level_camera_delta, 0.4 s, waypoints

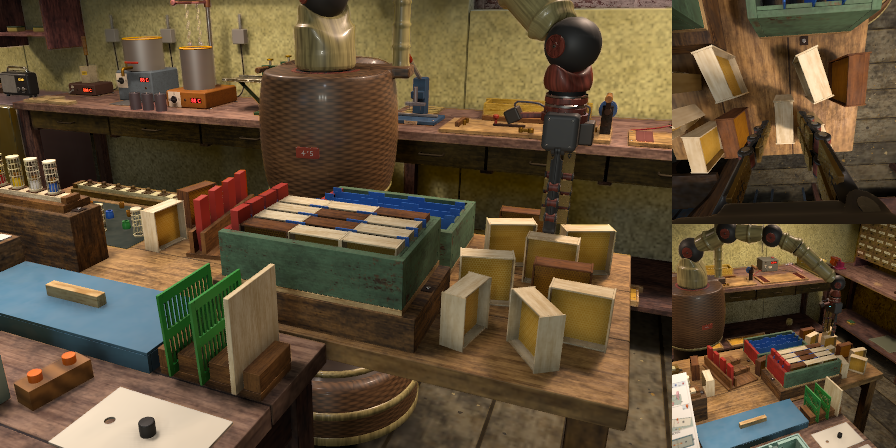R 358 349 962, -1 100 0, 43 0 90, 44. Base. Camera 1211, -1 35 94, 100 2 0

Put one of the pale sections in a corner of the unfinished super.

R501525499500500500500
